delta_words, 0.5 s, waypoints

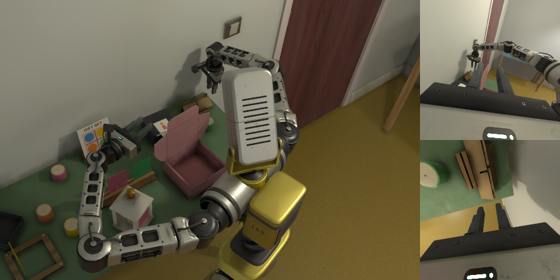R 116 1503 1553, 0 100 0, -55 0 84, 26. L -125 1202 1063, 61 0 79, 79 0 -61, 30. Base. Camera 1592, 6 76 64, 100 -7 0

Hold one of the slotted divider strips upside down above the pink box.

R left 62 down 9 near 26 tipaway 0 L right 0 B500500501
